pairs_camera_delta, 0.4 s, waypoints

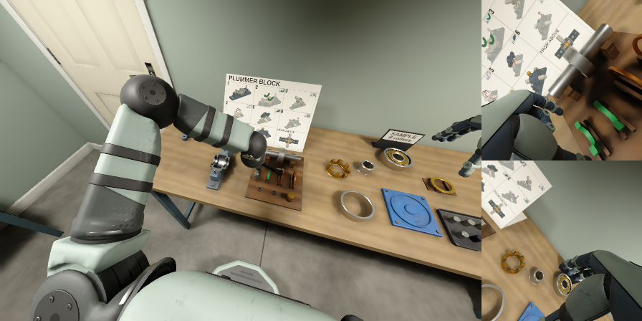R 442 -16 336, 0 62 79, 25 -76 60, 81, tips 13 -10 103, 18 89 104, 3 90 105, -11 90 102. L 73 26 650, 1 62 78, -26 76 -60, 43, tips 13 -1 105, 13 -78 105, 5 -37 62, -8 -34 55. Base. Head 14 52. Camera 599, 0 -62 -79

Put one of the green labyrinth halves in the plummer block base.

R: position x=+0 y=+0 z=+0 rotation rx=+0.0 ry=+0.1 rz=+0.0 | L: position x=+1 y=+20 z=+25 rotation rx=-0.1 ry=-0.4 rz=-0.3 thumb thumb_x=+0 thumb_y=+0 thumb_z=+0 index index_x=+0 index_y=+1 index_z=+1 middle middle_x=+0 middle_y=+0 middle_z=-1 ring ring_x=+0 ring_y=+0 ring_z=-1 | base forward=+0 left=+0 turn_left=+0.0
